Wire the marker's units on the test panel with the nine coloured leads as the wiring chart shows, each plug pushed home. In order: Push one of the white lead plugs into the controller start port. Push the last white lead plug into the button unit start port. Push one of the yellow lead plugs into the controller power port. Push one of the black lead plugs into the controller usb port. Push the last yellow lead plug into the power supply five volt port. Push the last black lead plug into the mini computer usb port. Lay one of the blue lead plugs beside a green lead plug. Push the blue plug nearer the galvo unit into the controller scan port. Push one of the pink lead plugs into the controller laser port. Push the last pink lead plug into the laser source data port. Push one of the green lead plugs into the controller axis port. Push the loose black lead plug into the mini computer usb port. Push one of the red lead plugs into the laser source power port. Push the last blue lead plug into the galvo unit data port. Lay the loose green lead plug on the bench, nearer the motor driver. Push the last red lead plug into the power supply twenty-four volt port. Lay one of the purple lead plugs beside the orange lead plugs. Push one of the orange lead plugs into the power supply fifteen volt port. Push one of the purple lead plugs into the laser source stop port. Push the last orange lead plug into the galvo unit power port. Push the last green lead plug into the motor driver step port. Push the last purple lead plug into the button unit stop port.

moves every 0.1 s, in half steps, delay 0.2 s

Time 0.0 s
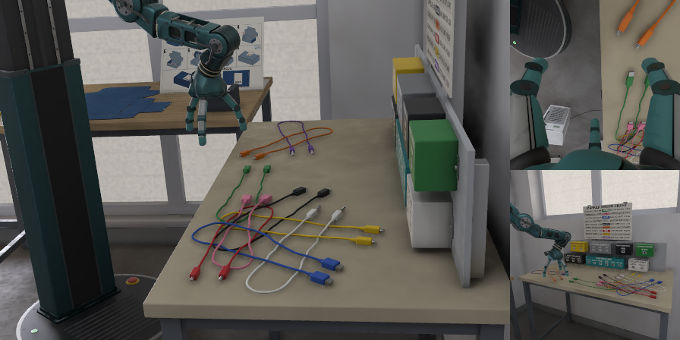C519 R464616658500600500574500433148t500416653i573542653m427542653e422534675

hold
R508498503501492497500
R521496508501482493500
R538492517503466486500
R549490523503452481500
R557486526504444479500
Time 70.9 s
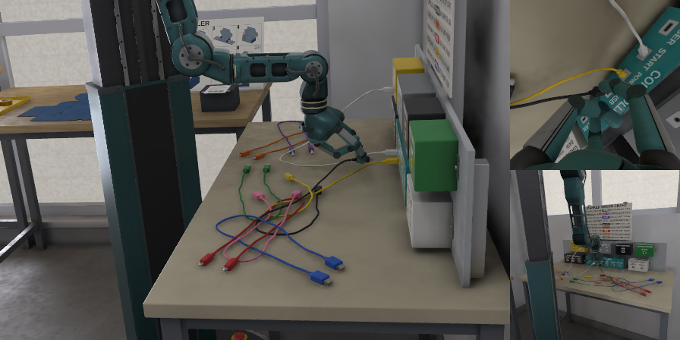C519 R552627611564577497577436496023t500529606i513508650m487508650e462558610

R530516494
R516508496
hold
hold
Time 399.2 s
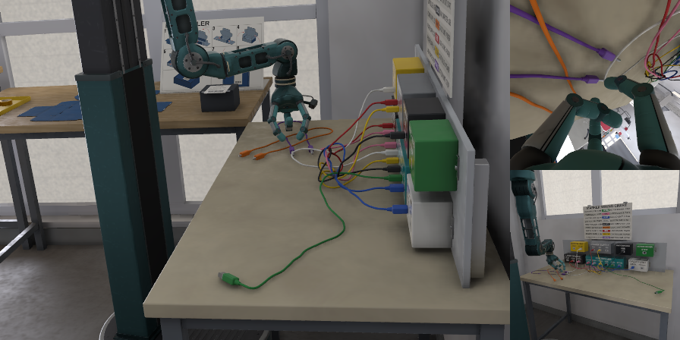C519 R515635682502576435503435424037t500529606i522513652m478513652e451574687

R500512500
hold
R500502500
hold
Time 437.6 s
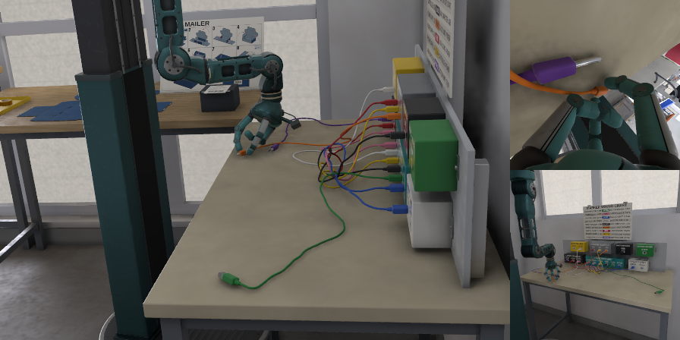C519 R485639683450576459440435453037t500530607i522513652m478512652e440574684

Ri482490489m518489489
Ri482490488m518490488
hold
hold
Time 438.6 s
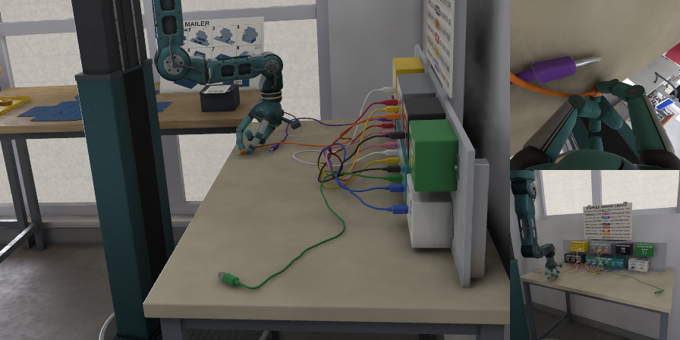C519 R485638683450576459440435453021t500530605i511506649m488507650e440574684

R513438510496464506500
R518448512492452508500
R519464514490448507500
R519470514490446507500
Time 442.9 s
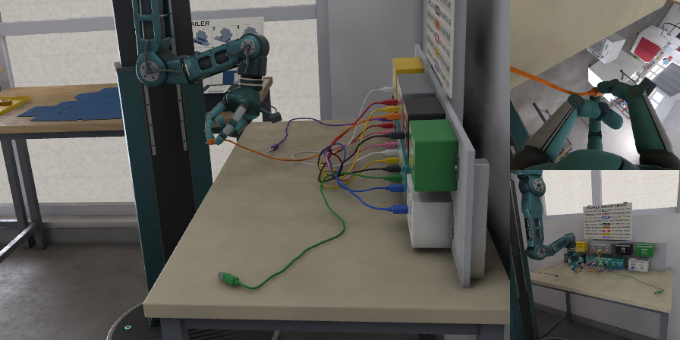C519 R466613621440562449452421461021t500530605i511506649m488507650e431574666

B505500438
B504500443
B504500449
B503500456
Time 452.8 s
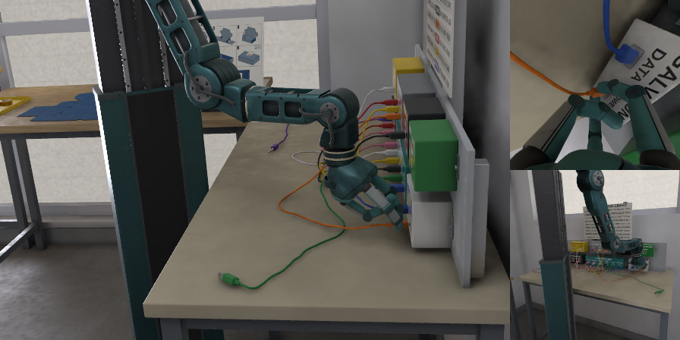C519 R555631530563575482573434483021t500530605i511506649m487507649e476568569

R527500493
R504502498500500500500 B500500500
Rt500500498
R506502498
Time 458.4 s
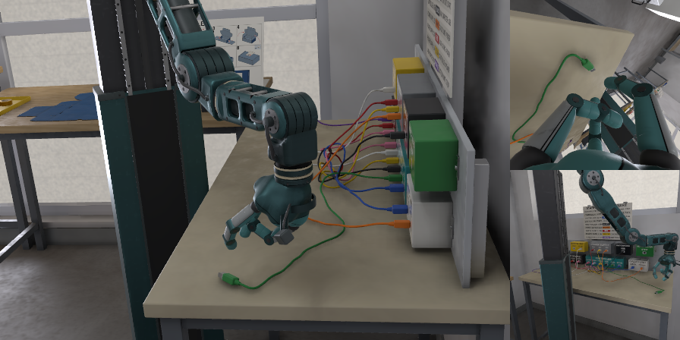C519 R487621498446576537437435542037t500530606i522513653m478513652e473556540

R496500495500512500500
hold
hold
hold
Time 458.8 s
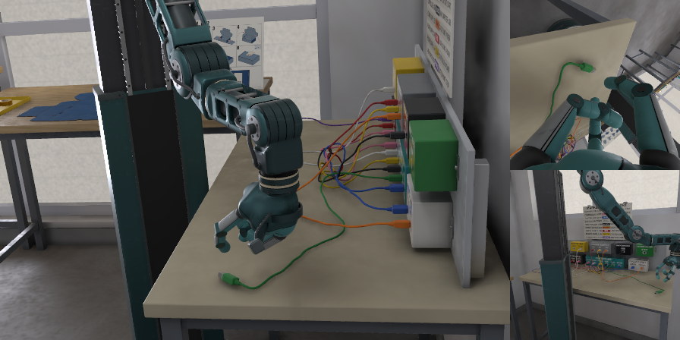C519 R485621496453576544444435552037t500530606i522513653m478513652e472554537

hold
R500500500
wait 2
R495516504500504500500
R491536508499506498500
R484560513500510500500
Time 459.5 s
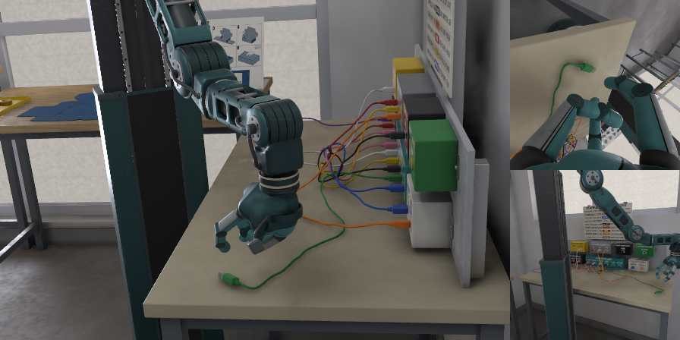C519 R486621496453576544444435552037t500530606i522513653m478513652e472555537

R483572512498510501500
R488562507497508499500
R494546502
R500526500
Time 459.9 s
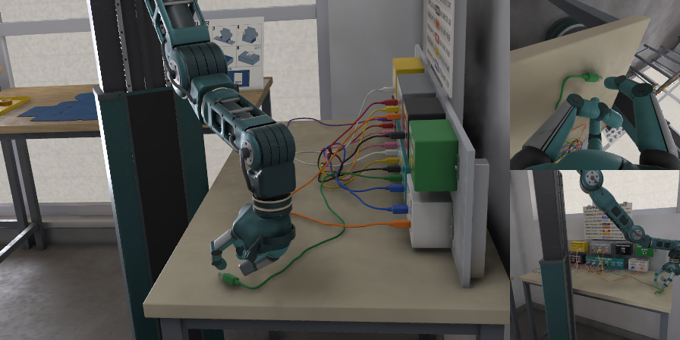C519 R482634499456576547448435555037t500530606i522513653m478513652e471554536

R502512499
hold
R500502500
hold
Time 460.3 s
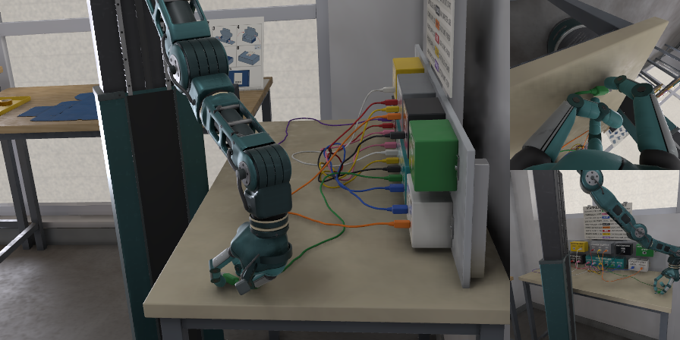C519 R482639499457577547448436556037t500530606i522513653m478513652e472552534

hold
hold
Ri492495500m509495500
Ri483490493m517490493
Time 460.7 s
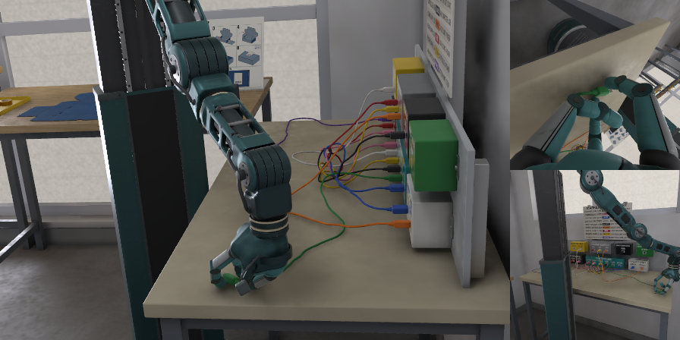C519 R482639499457577547447436556037t500530606i522513653m478513652e472552534

Ri482490492m517490492
Ri481489489m519489489
Ri482489488m518490488
hold
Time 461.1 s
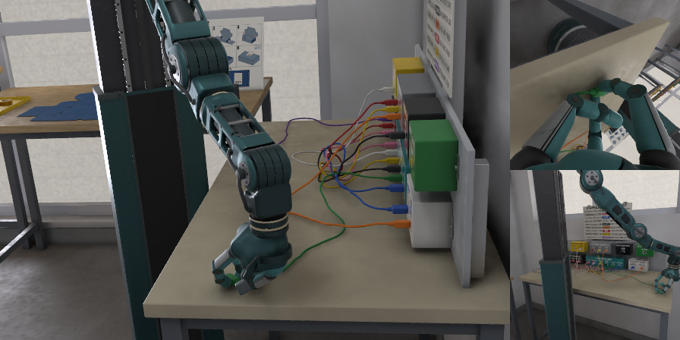C519 R482639499457577547447436556024t500530606i514508651m486508650e472552534

hold
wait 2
R502500499
R502490499e501488497
R500474500e501472497
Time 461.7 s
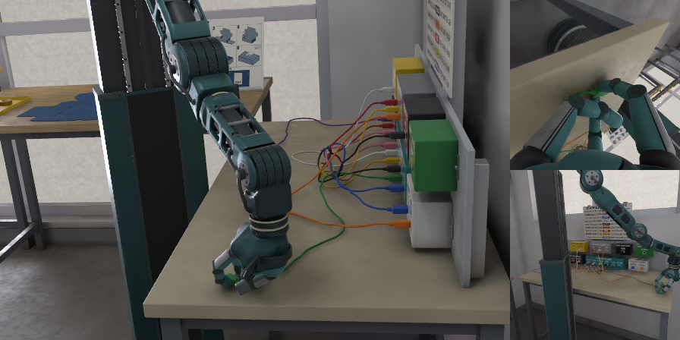C519 R482639499457577547448436556024t500530606i514508650m487507650e472552534

R500458500e500458500
R498448501e498458505
R498444501e497462508
R499448503e498462505
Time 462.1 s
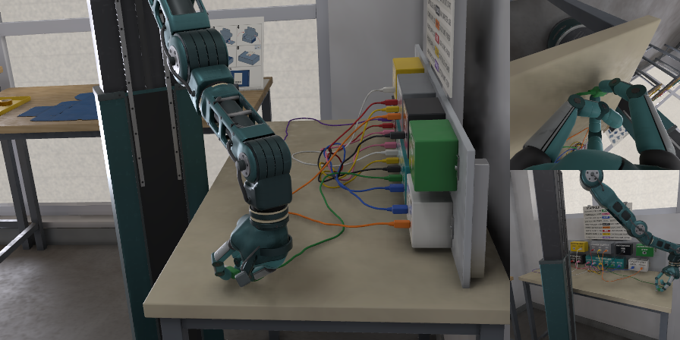C519 R482633499457577547447436556024t500530606i514508650m487508650e472545534

R501460502e503452497
R500474500e508448488
Re504470490
hold
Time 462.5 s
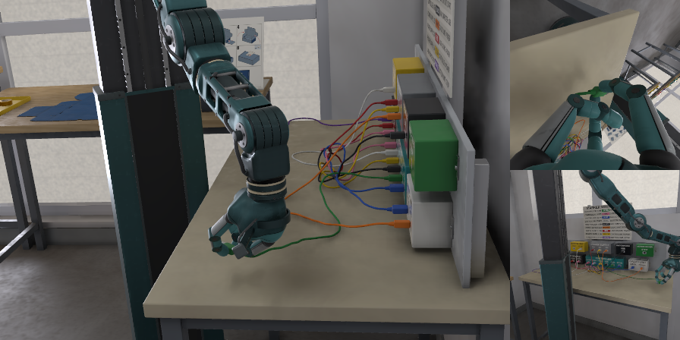C519 R482623499457577547447436556024t500530606i514508650m487508650e472535534

hold
hold
hold
R505496502501486502500
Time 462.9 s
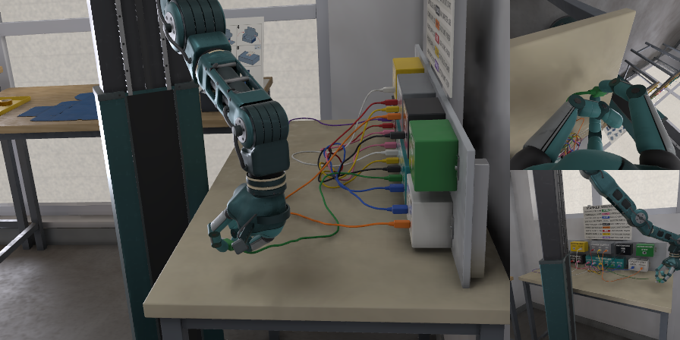C519 R482622499457577547447436556024t500530606i514508650m487508650e472535534

R511492506501472502500
R515490511502456504500
R518488516504444505500
R520486517504436505500
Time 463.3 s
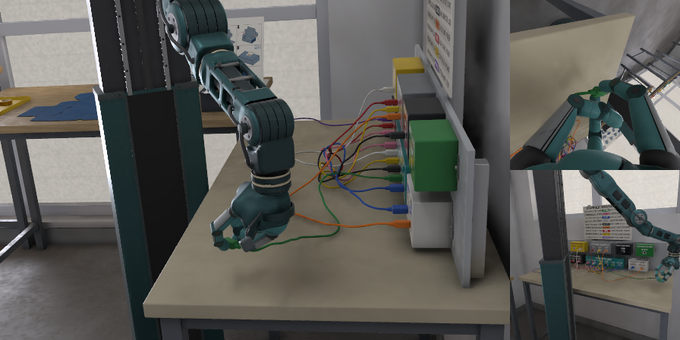C519 R483621500450577541441436549024t500530606i514508650m487508650e474537538

R519486518502436506500
R516486517502436506500
R514484518502438506500
R514486518501438506500
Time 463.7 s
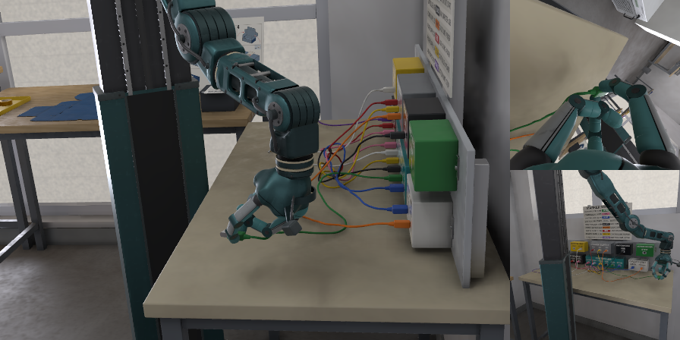C519 R487618502434574515428432517024t500530606i514508650m487507650e475543548

R514486518500436504500
R515486520500436504500
R513486521498438505500
R515486520499438507500
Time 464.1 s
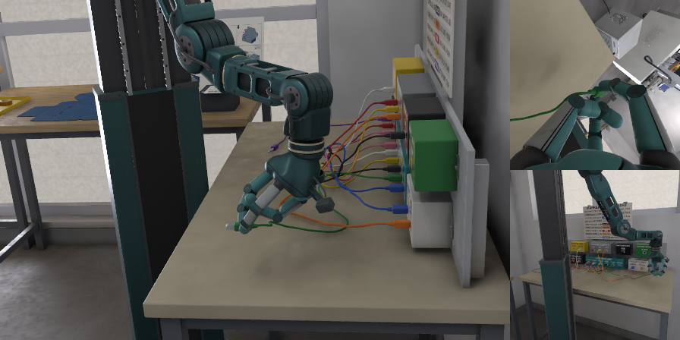C519 R490615505432572483431430483024t500530606i514508650m487507650e471549560

R519486520498438505500
R522486521497436503500
R523486523497436503500
R525484522497438503500
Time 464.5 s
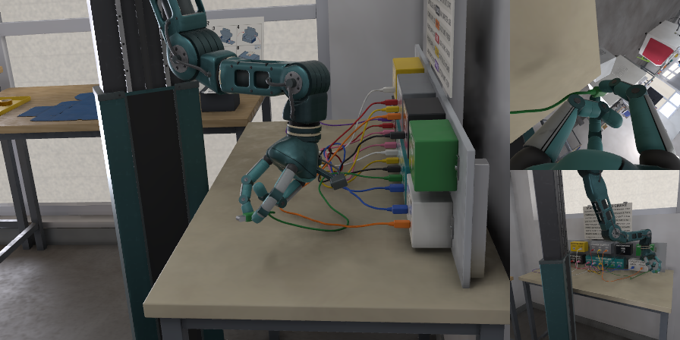C519 R494612509445569453447427456024t500530606i514508650m487507650e465554571

R526484519497438503500
R526486519497436503500
R523486518494436502500
R522486517494436502500
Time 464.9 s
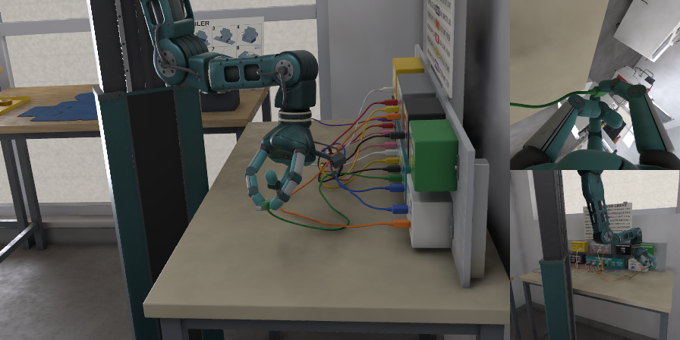C519 R499609512467567433470426440024t500530606i514508650m487507650e459556577

R524484516496438502500
R526484515496438500500
R526486515496436500500
R528486514497436499500
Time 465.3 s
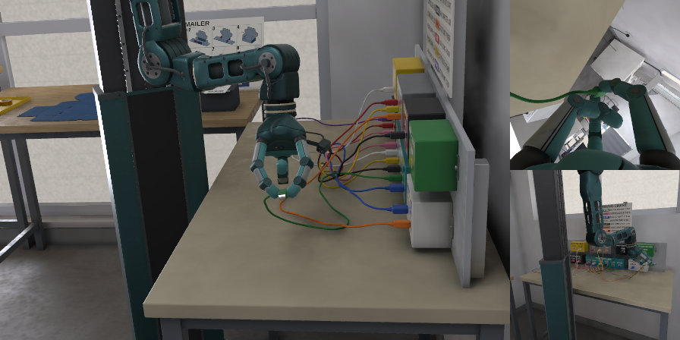C519 R506605516505564423505423436024t500530606i514508650m487507650e448557585

R532488515498436501500
R540490518499436503500
R547492523502436506500
R556492524504436509500
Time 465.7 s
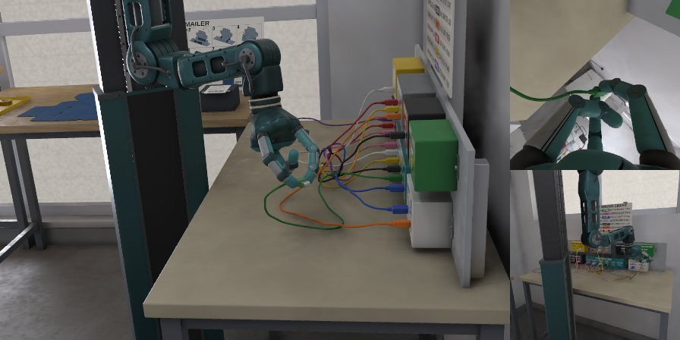C519 R513603520539563433533422446024t500530606i514508650m487507650e444557588

R561494526503438512500
R564496527501438513500
R566496526501438513500
R573496523501440513500
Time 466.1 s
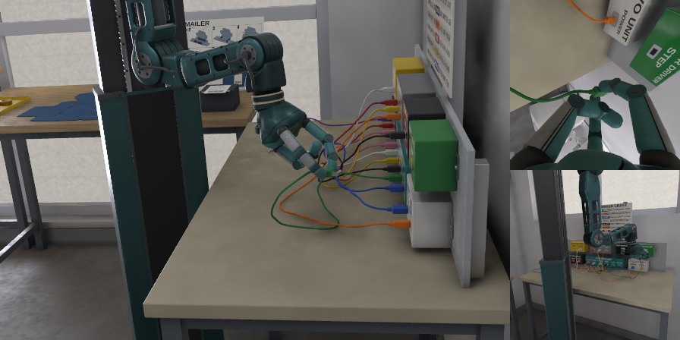C519 R524601525559567454556426463024t500530606i514508650m487507650e448557585

R581498518502446514500
R575502507502466514500
R563502499501486513500
R542502495
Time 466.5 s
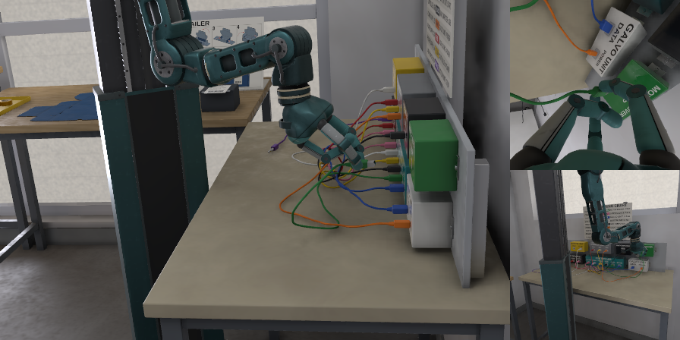C519 R542601532566574484574433493024t500530606i514508650m487507650e464555574

R523500497502500504500
R506500499
hold
hold
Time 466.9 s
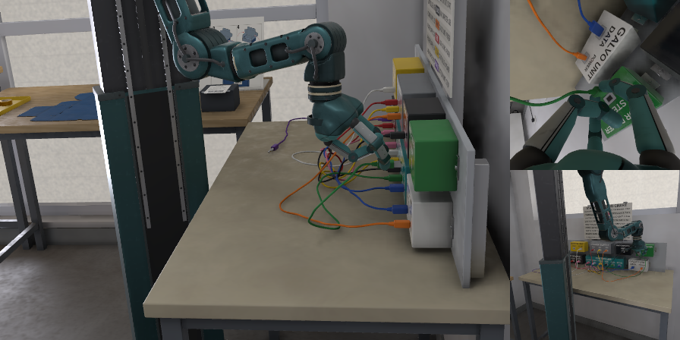C519 R549602531562577487577437495024t500530606i514508650m487507650e471553571

hold
hold
hold
hold
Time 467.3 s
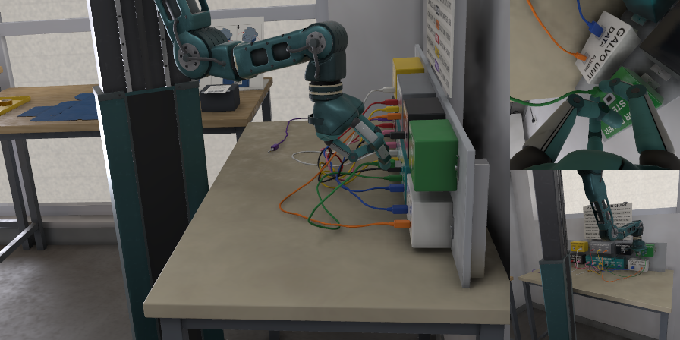C519 R549602531562577486577437494024t500530606i514508650m487507650e471553571

hold
hold
R502498495
R503496492
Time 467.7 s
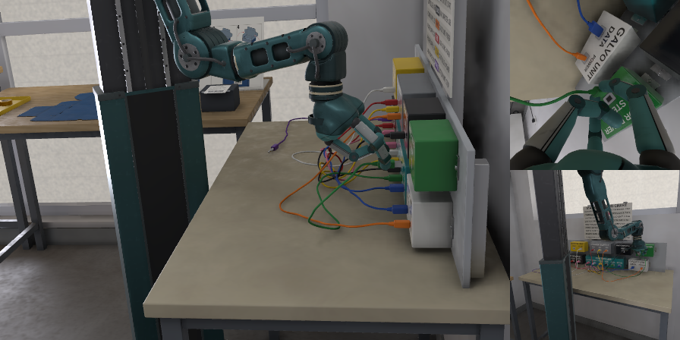C519 R549602531562577486577437494024t500530606i514508650m487507650e471553571

R504494490501502502500
R502496490
R502494490
R502494490501500502500
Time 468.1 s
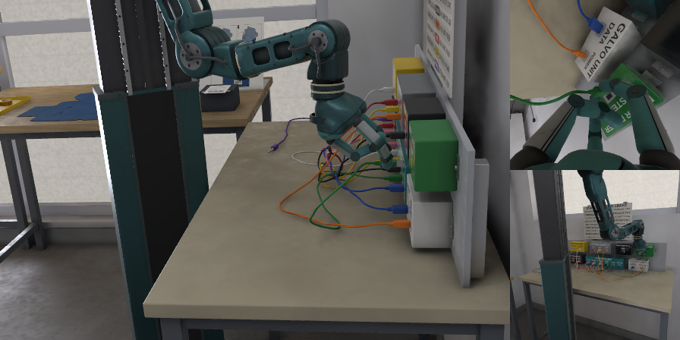C519 R550601529561578486578437494024t500530606i514508650m487507650e472552570

R502494490
R503496492
R506498493
R508498492
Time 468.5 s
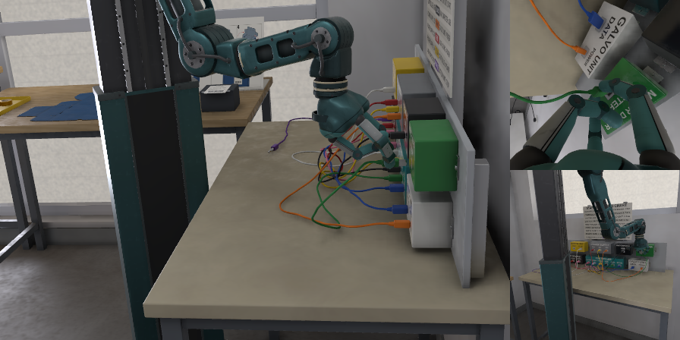C519 R551600527561578486578438493024t500530606i514508650m487507650e474551569

R508500494
R509500496
R508500499
R508500499
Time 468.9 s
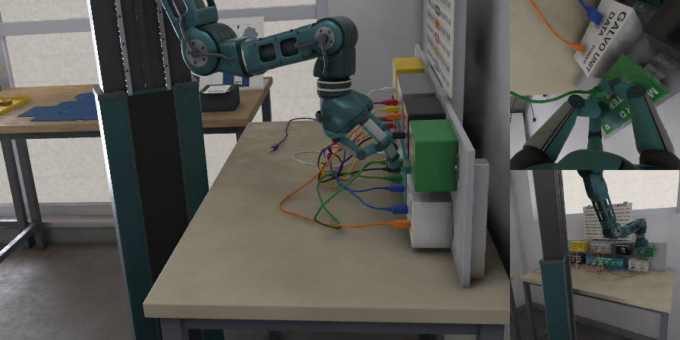C519 R552600526561578486578438493024t500530606i514508650m487507650e476550568

R508500499
R508498499
hold
R507500497
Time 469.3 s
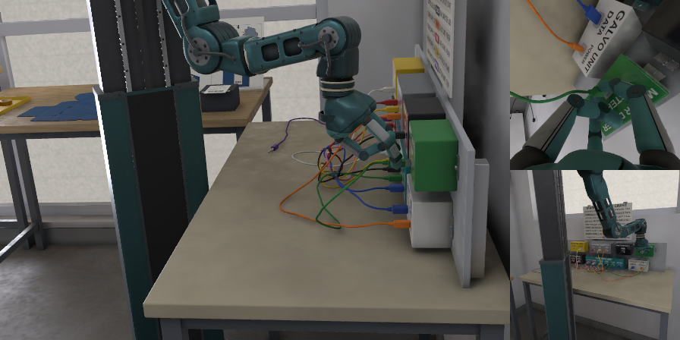C519 R553600526561578487578438493024t500530606i514508650m487507649e476550567

hold
hold
hold
R518500497500502500500
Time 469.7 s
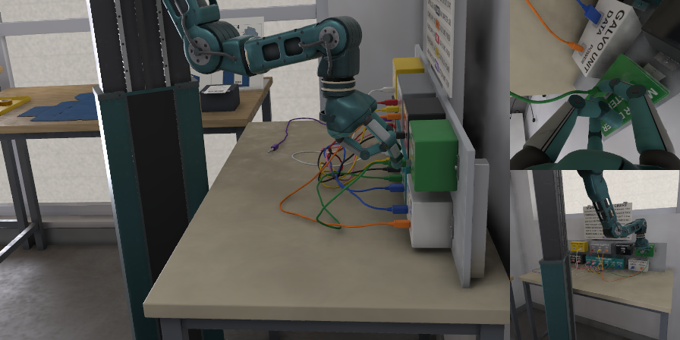C519 R553600526560578487578438493024t500530606i514508650m487507649e477550567

R528500495
R532498493500500500500
R531498491
R531498491
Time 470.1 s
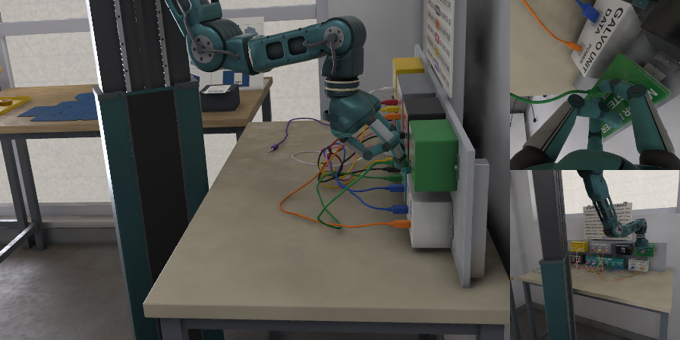C519 R555600526560579487579439492023t500530606i514508650m488507649e479548566

hold
R520498496499500498500t500500499
R516498496
R514498496
hold
